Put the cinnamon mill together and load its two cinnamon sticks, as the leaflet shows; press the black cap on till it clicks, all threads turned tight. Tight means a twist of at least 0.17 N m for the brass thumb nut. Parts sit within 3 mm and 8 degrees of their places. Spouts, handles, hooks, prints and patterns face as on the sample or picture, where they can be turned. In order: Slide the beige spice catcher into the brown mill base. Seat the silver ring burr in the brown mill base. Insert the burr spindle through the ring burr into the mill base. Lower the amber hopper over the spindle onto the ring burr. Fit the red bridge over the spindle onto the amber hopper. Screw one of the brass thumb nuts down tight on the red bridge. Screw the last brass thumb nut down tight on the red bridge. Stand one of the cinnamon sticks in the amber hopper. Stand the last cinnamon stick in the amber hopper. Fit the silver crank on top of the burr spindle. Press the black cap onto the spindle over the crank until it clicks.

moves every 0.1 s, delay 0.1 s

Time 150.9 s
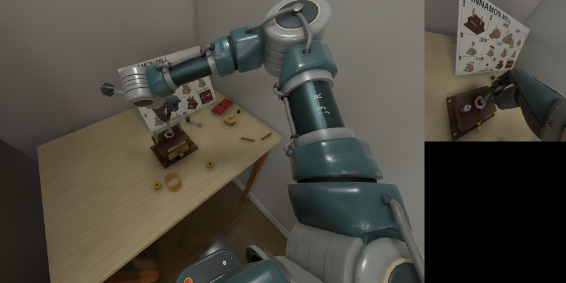C551 R456601358497600503510497599000t515541623i525556626m505549623r490543556l478542551e535530329

hold
R501499501
R502500503
R501500503
hold
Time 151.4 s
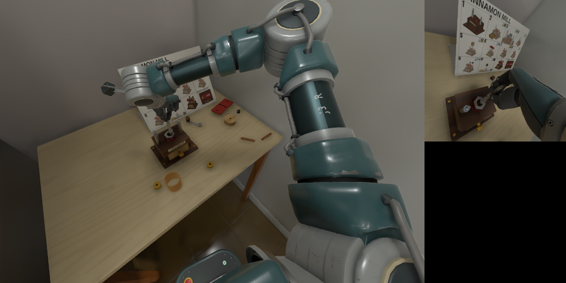C551 R457601359497600503510497599000t515542623i525556626m505549623r490543556l478542551e536530330

R499500499
R500502498
R500504498
R500504499
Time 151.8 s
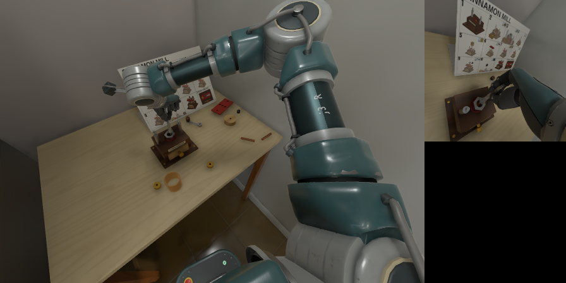C551 R457602360497600503510497599000t515542623i525556626m505549623r490543556l478542551e536531330

R499503499
R500503499
R500503498
hold
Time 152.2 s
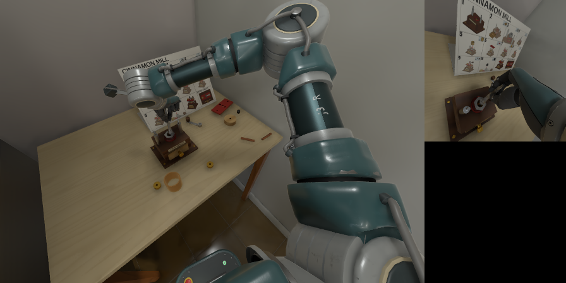C551 R457603360497600504510497599000t515542623i525556626m505549623r490543556l478542551e536531330

hold
R499501498
R499499497501500500500
R499498495503500500500
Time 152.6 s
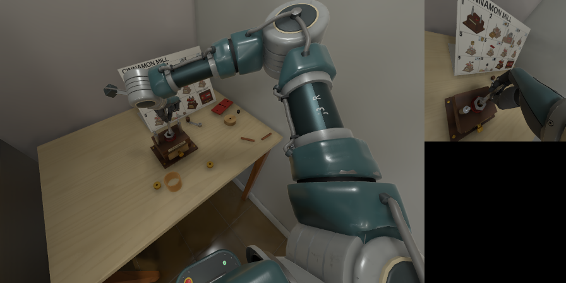C551 R457603360497600504510497599000t515542623i525556626m505549623r490543556l478542551e535531330

R500497493504500501500
R499496492506500501500
R499497490507500501500
R498498490508500501500
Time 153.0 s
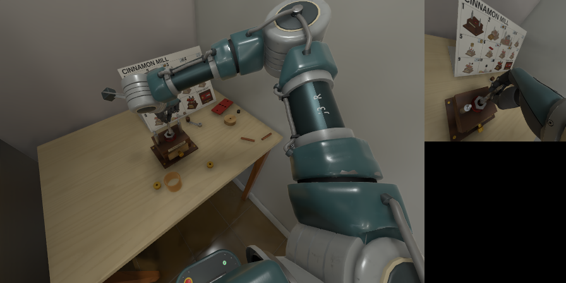C551 R457602357496599511510489599000t515542623i525556626m505549623r490543556l478542551e535530329

R498499490507500502500
R499499492506500501500e496497499
R499500494504500500500e496497499
R499499496502500500500e497498499
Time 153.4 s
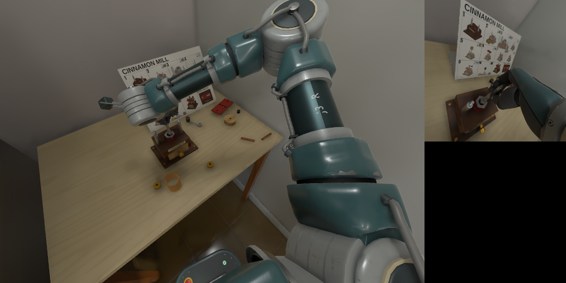C551 R456602355494598520511481598000t515542623i525556626m505549623r490543556l478542551e533529329

R499500497501500500500
R500499498
hold
hold
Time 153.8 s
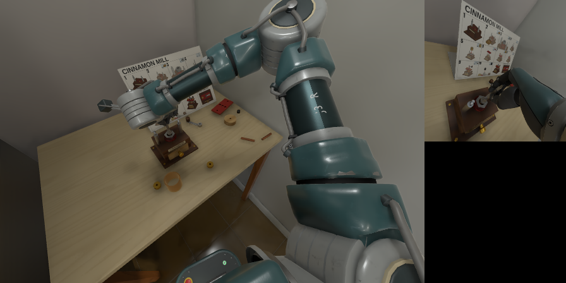C551 R456602354494598521511480597000t515542623i525556626m505549623r490543556l478542551e533529329

hold
hold
R499500499499500501500
R500500499498500502500
R500501500498500502500
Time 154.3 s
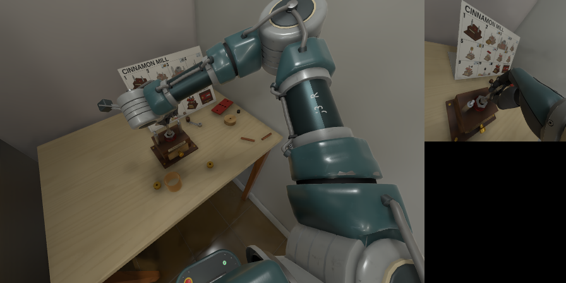C551 R456602355494598520511481598000t515542623i525556626m505549623r490543556l478542551e533529329

R500501500498500501500
R499500499498500500500
hold
R500499499
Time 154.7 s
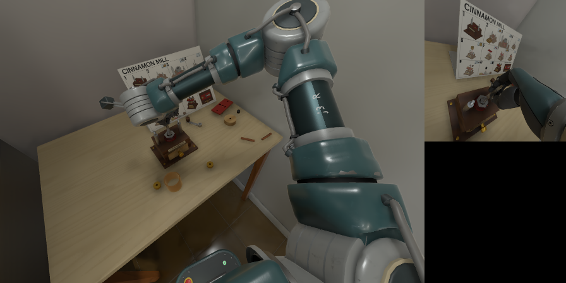C551 R456602355492598517511484598000t515542623i525556626m505549623r490543556l478542551e535530329

R500500499
R500500499500500501500
hold
R500499499500500500500
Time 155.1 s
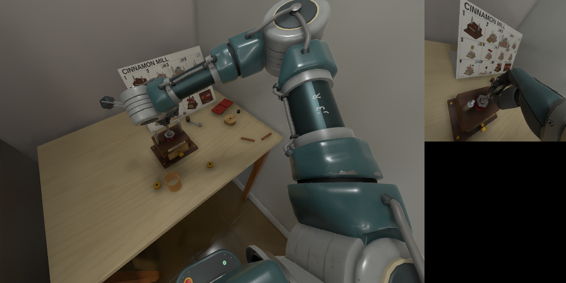C551 R456602355492598516511485598000t515542623i525556626m505549623r490543556l478542551e535530329

hold
R499499498
hold
hold
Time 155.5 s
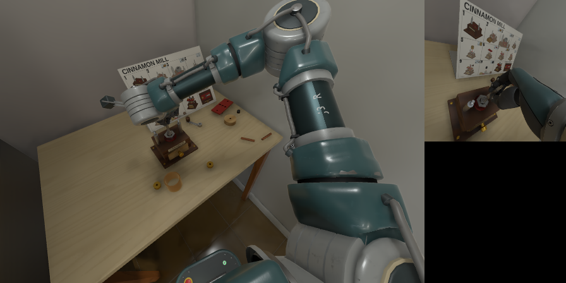C551 R456602355491598516511485598000t515542623i525556626m505549623r490543556l478542551e535530329

hold
R500501499
R500502499
R500504499
R499503499
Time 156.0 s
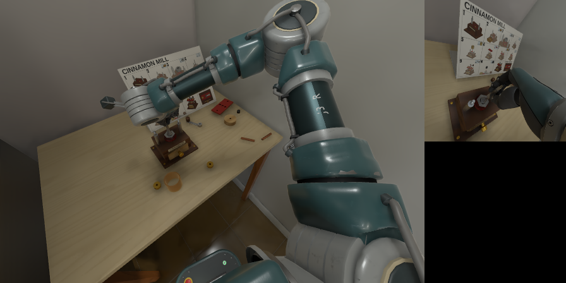C551 R456603355491598516511485598000t515542623i525556626m505549623r490543556l478542551e535530330

hold
hold
hold
R500501498
R500499498
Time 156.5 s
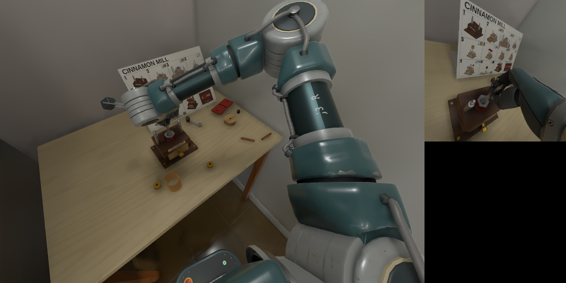C551 R456603355491598517511484598000t515542623i525556626m505549623r490543556l478542551e535531330

R500498498
R499498498
hold
hold
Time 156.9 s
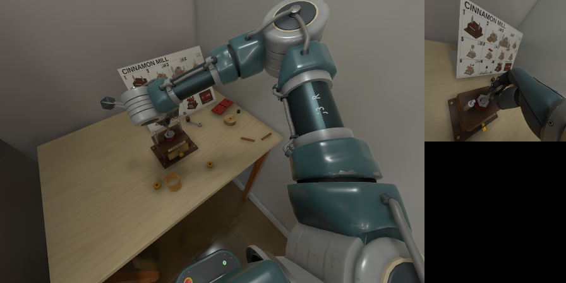C551 R456603355492598516511485598000t515542623i525556626m505549623r490543556l478542551e535530330

hold
hold
hold
R500500498
R500501498
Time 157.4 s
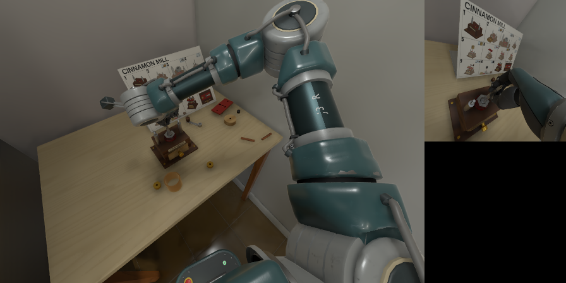C551 R456603355491598516511485598000t515542623i525556626m505549623r490543556l478542551e535530330

R500502498
R499502498
hold
hold
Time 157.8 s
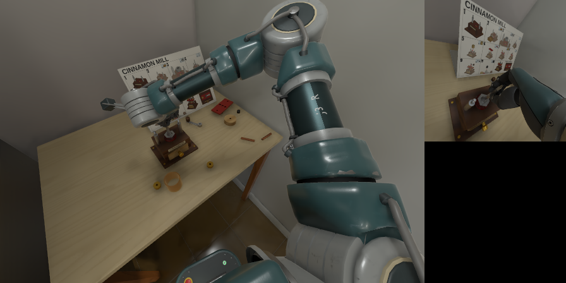C551 R456604354491598516511485598000t515542623i525556626m505549623r490543556l478542551e535531330

R500499499
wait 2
R499501499
R499503499
R500506498
R500507498
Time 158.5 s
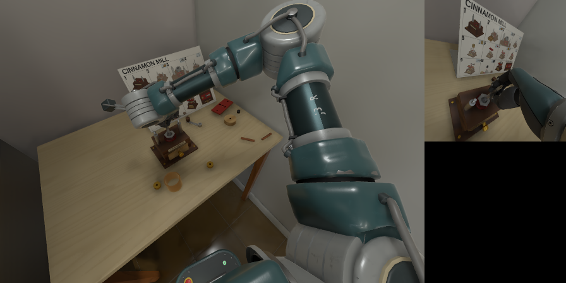C551 R456605355491598516511485598000t515542623i525556626m505549623r490543556l478542551e534531330

R500506498
R499504499
hold
hold
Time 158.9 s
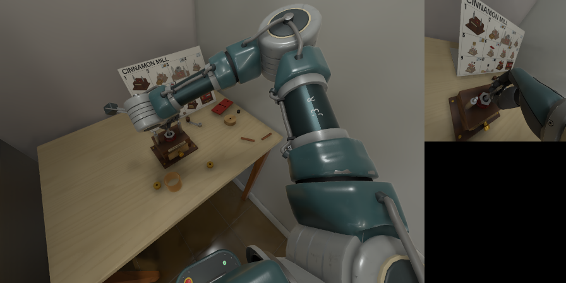C551 R456607355491598516511485598000t515542623i525556626m505549623r490543556l478542551e534533331

hold
R500501499t501508497i498492497m500500499r500499501l500500501
Rt501498500i499500499m501508502r500498504l501499503e500499500
Rt500487501i499510500m501517502r500498507l501498507
R499500499t500482502i499513500m501518503r500498508l500499504
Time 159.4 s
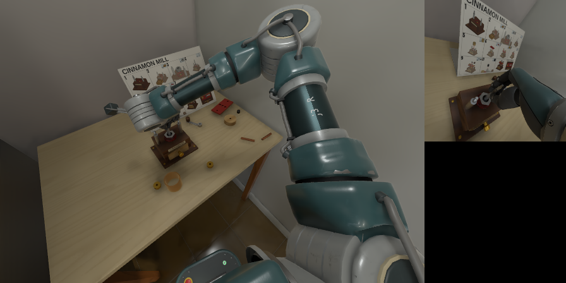C551 R456607355491598516511485598000t515542623i525557626m506550623r490542557l478541552e534533331

R499499500i499509499m500518502l500499502
R499498501t500493500i499505499m500510501r500499503l500500502
R500498500i499501500m500502500
Rr500500501
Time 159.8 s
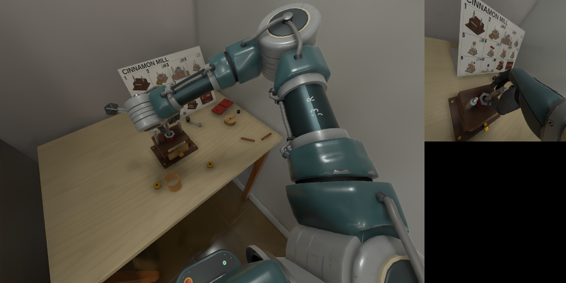C551 R456608355492598516511485598031t515525625i524570625m506571625r490540565l478539557e534533330

Ri500499500l501500501
Rm500499500
hold
Rl500499501
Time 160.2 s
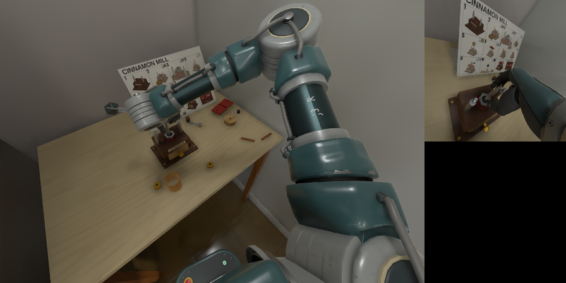C551 R456607355491598516511485598030t515524624i524569625m506570625r490540566l479540559e534533330

hold
hold
hold
R499495499t500495500i500505500m500506500
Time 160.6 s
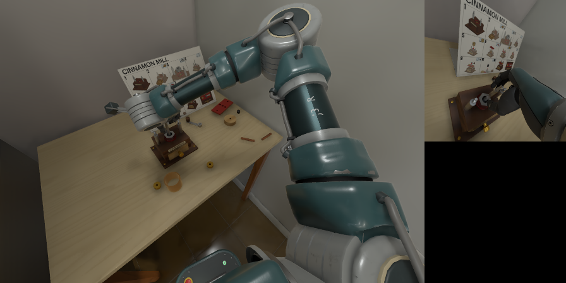C551 R456607355491598516511485598030t515524624i524569625m506569625r490540566l478539560e534533330

R499490499t500489500i500511500m500511500
R499481499t500484500i500515500m500515500
R500475498t500483500i500517500m500516500e505486495
R500468497t500486500i500513500m500513500
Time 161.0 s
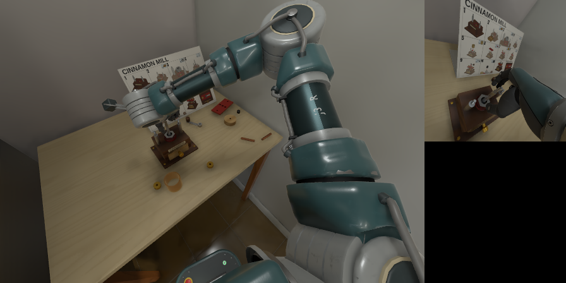C551 R456604355491598516511485598051t515514624i524580626m506580625r490540566l478539560e535531330

R500466495t500492500
R502474487499501499500
R504487478497501499500
R505504465496501498500e497495498
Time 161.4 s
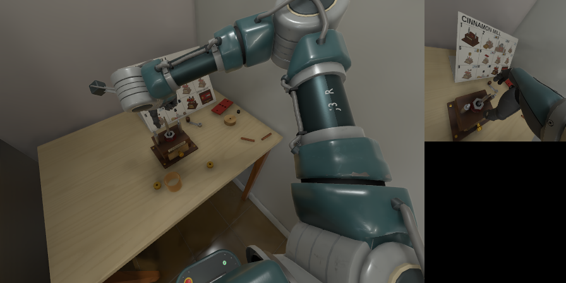C551 R457591352492598515512486598078t515500624i524593626m506593625r490540566l478539560e537524327

R507517456496502498500e491499499
R507526450495502497500e486503501
R508529448494502497500e483508503
R509531448494502497500e480511504
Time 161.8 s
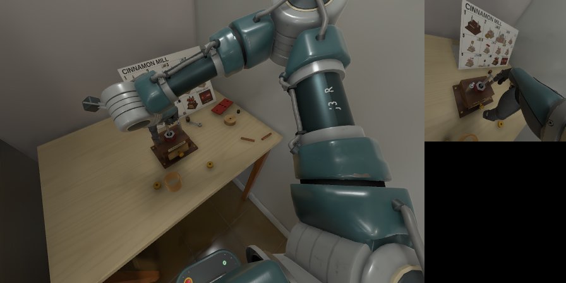C551 R460597337495599510513490599078t515500624i524593626m506593625r490540566l478539560e534524327

R509533451495502498500e478514504
R507535459495502498500e477518504
R505536469496502498500e477521504
R503534481497501498500e482521504
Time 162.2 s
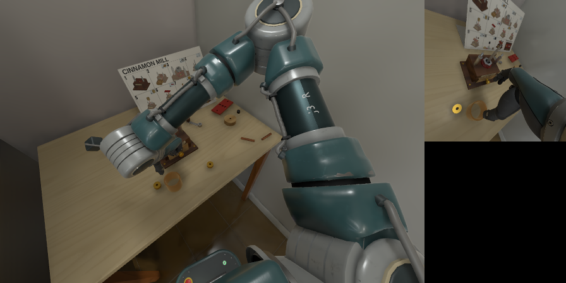C551 R463610318498600503516497599078t515500624i524593626m506593625r490540566l478539560e525529328

R501529490
R500519496
R500509498
R500503499
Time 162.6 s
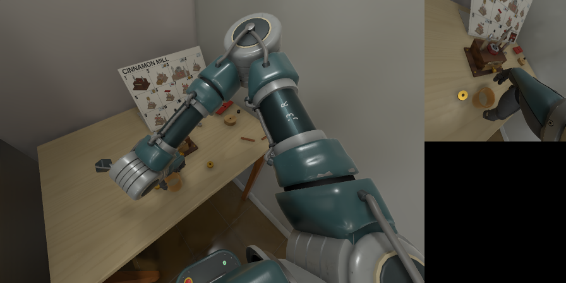C551 R465622313499600501517500599078t515500624i524593626m506593625r490540566l478539560e519537330

R499502499
hold
hold
R500500499
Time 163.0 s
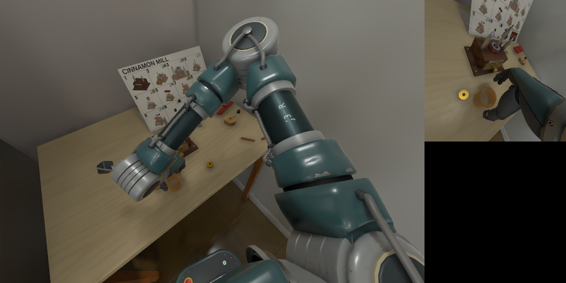C551 R464623313499600501517500599078t515500624i524593626m506593625r490540566l478539560e519537330

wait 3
R500503499t500506500i500496500m500495500
R500507499
R500513499t500505500i500496500m500495500
R499516498t500505500i500496500m500495500
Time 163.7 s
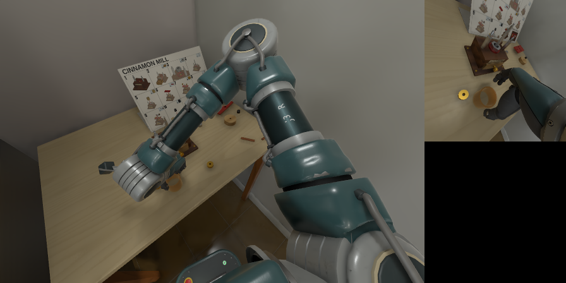C551 R465625313500600501517500599070t515505624i524590626m506589625r490540566l478539560e519538330

R499515498t500505500i500496500m500495500
R500510498t500505500i500496500m500495500
R500505499t500504500i500496500m500495500
Rt500504500i500496500m500495500
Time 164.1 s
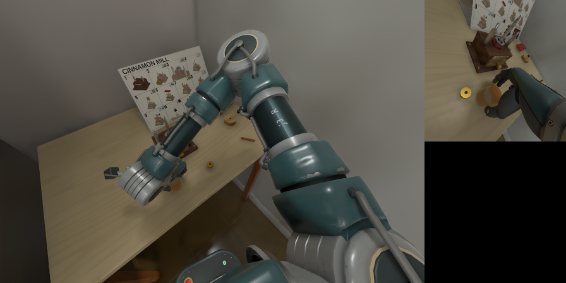C551 R465631313500600501517500599058t515511624i524585626m506583626r490540566l478539560e517543331

Rt500504500i500496500m500495500
Rt500499500i500495500m500499500
Ri500495500
Rt500504500i500499500m500497499
R499499498t501512499i500498499m500495498r500501498l501501498
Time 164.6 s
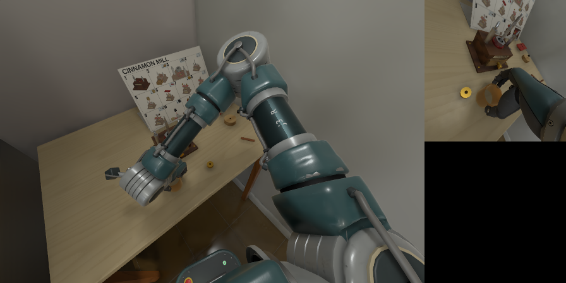C551 R465631313499600501517500599055t515510624i524579626m506580626r490540566l478539560e517543331

R499495498t501517498i499496499m500493498r500500497
R499489499i499494499r500500497l501500497e503490499
R500479499t501515499i499493500m500491499r500500497l501500497e507483498
R500468499r500500497e511478497
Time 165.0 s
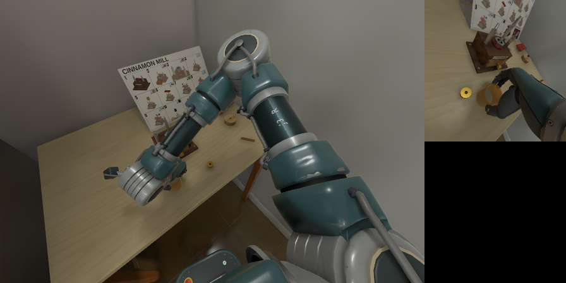C551 R465628313499600501517500599052t515513624i524580625m506579625r490540563l479539557e518539330

R499457500r500500497l500500498e516473496
R498449504r500500497l500500498e520469494
R497448513500499500500e525470493
R495451523500498500500t500516498m500492498r500501497l500501498e528475493
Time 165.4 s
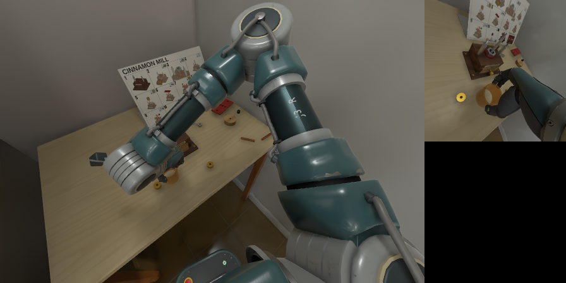C551 R464610314499600501517499599052t515513625i523580626m506579626r490540559l479539554e525528328

R493457535e528483495
R491462545500498500500e524490497
R489465551500498500500r499501499l500501499e520494498
R489466552501498500500e514496498
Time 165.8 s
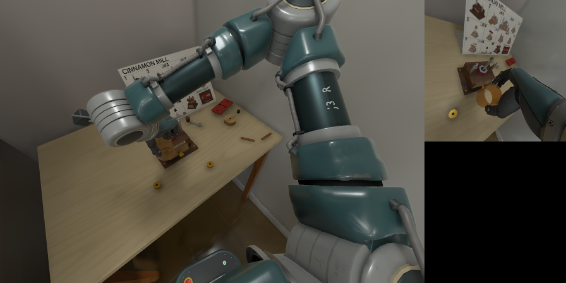C551 R461593330499600500514500599052t515513625i523580626m506579625r490541557l479540552e535522326

R490470550501498500500e508498499
R491475547501498500500r500502499l500501499e504500500
R493489538501498500500e500504502
R495504528e497509504
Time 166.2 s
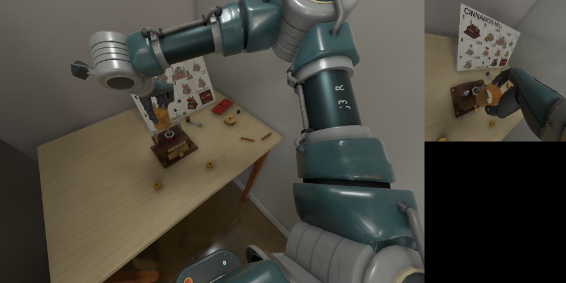C551 R457581350499600500511500599052t515513625i523580626m506579625r490543556l478542551e537522326

R496523515e496514507
R498536506e495518508
R499544499e495519508
R500544498
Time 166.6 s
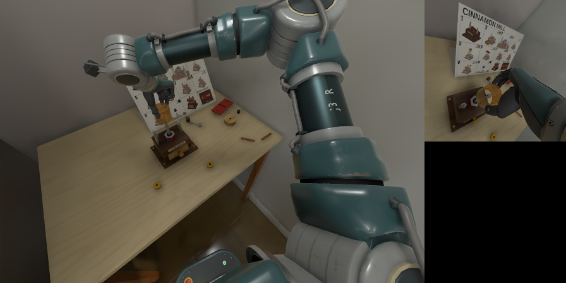C551 R456592357500600501510499599052t515513625i523580626m506579625r490543556l478542551e535528329

R500539498
R499531498
R499519498
R500509498
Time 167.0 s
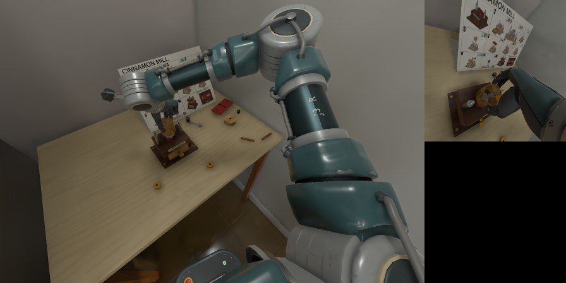C551 R456607356499600501510499599052t515513625i523580626m506579625r490543556l478542551e533535331

R500504498
hold
R499501499
hold
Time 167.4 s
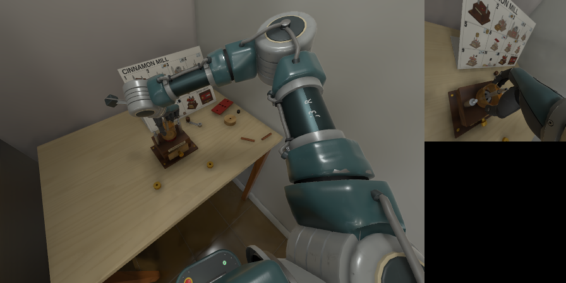C551 R456609356499600501510499599052t515513625i523580626m506579625r490543556l478542551e533536331

hold
hold
R500500499
R500502499500499500500
R500503499
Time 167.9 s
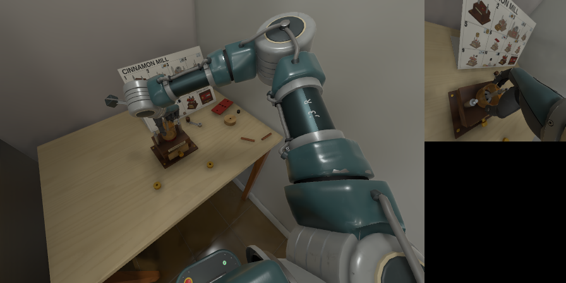C551 R456609357499600501510499599052t515513625i523580626m506579625r490543556l478542551e533536331

R499503499
R499502498
R499503498
R500504498
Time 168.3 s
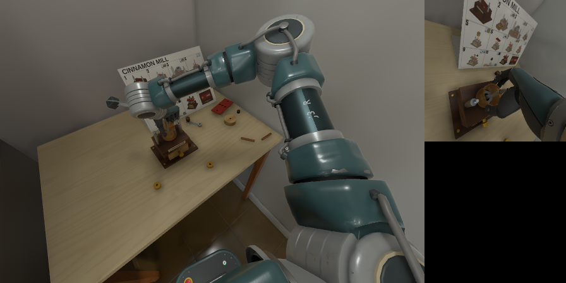C551 R456611356499600501510499600052t515513625i523580626m506579625r490543556l478542551e533537331

R500506499e497501500
R500505499
R499503499
hold
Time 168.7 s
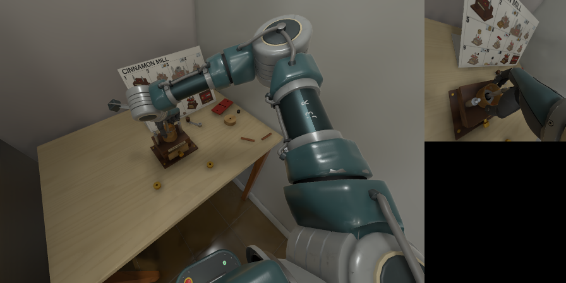C551 R456613357499600501510499600052t515513625i523580626m506579625r490543556l478542551e533537332

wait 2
Rt500508499i500497499m500496499
Rt501500500i500499500m500499500
R500498498t500499500i500501500m500501500
Rt500499500i500502500m500502500
R500497499t500499500i500503500m500502500
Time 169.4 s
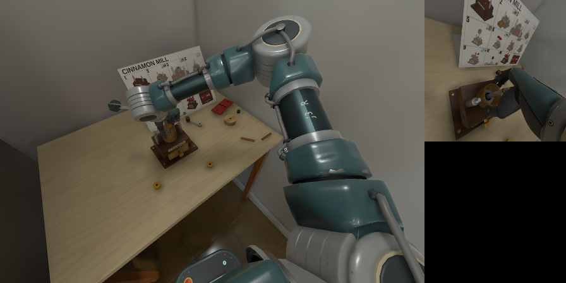C551 R456613357499600501510499600054t515511625i524581626m506580626r490543556l478542551e533537332

Rt500498500i500503500m500503500
R499496499t500493500i500508500m500508500r500498503l500498503
R499493498t500490500i500510500m500511500r500497504l500499503
R499484498r500498506l501498506
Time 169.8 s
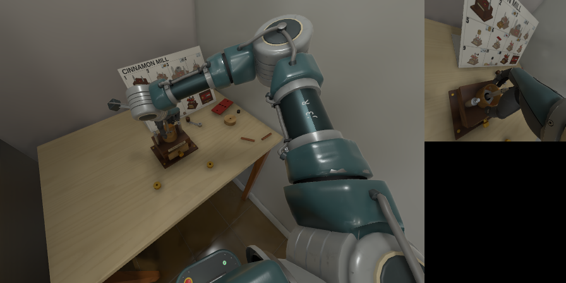C551 R456612357499600501510499600062t515508625i524586626m506585626r490542557l478541551e533536331

R501475499500500499500t500496500r500500504l501500504
R503471504500498499500r500500503l500500503
R507473509500496499500r500500502l500500502
R516484518500492498500r500500502e522494498
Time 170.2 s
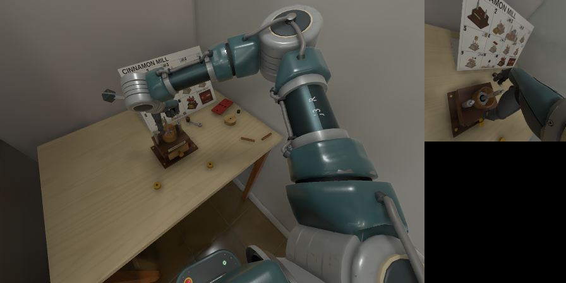C551 R457602358500600501508499600078t515500625i524593626m506593626r490541563l478540557e537532330

R523496527500488497500r500500502e529500499
R531508536500484497500r500500502l501500501e535509500
R535515542500481497500e538516500
R538519544500480496500l500499501e537518499
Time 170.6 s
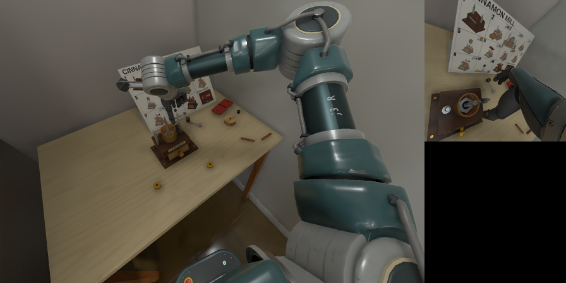C551 R467602370504600501490500599078t515500625i524593626m506593626r490540566l479540559e550534330

R537520544501480496500l500499501e533518498
R537520543502480496500
R537519543502480496500
R538520544502480496500
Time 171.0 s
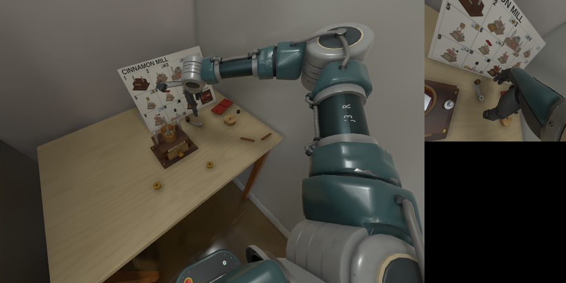C551 R483610389509600504462500593078t515500625i524593626m506593626r490540566l479539560e562542329

R538520544503480497500
R538519544503479497500e508522501
R537519543503479497500e503523501
R535519541504481497500
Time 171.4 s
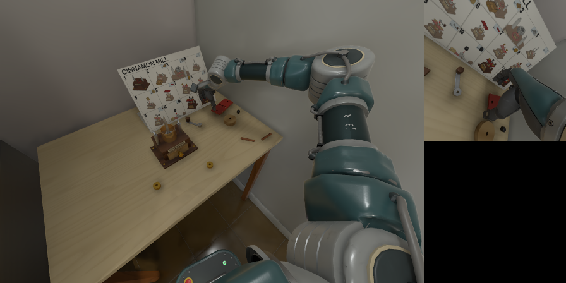C551 R496617405512599508440500580078t515500625i524593626m506593626r490540566l479539560e565548329

R532520537504482497500
R526518529503485498500
R519516520502489498500
R509511510502494499500
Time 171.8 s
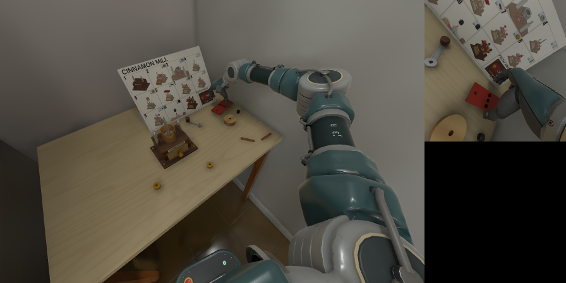C551 R510626423512598516422499562078t515500625i524593626m506593626r490540566l479539560e561562331

R503506503
R500502499
R500501498
hold
